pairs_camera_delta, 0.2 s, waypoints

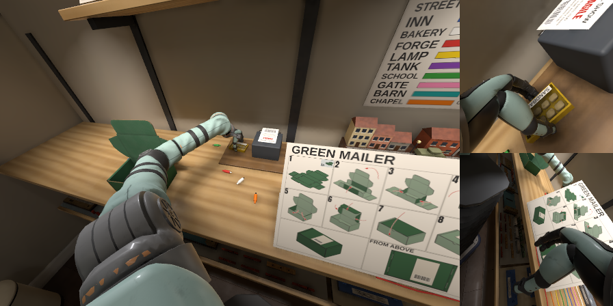R 383 304 161, 11 76 64, -47 -53 70, 70, tips 13 -2 105, 18 81 105, 3 81 105. L 43 -37 813, 16 77 61, -44 61 -65, 49, tips 13 -7 105, 17 -68 105, 3 -68 105. Base. Head 52 35. Camera 1371, -10 -76 -64

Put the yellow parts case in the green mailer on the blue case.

R: position x=+0 y=+0 z=+0 grip=+1 thumb thumb_x=+0 thumb_y=+0 thumb_z=+0 index index_x=+0 index_y=+0 index_z=+0 middle middle_x=+0 middle_y=+0 middle_z=+0 | L: position x=-6 y=-28 z=-29 rotation rx=+0.0 ry=+0.0 rz=-0.1 grip=-15 thumb thumb_x=+1 thumb_y=-17 thumb_z=-1 index index_x=+0 index_y=+11 index_z=-1 middle middle_x=+0 middle_y=+7 middle_z=-1 | base forward=+0 left=+0 turn_left=+0.0
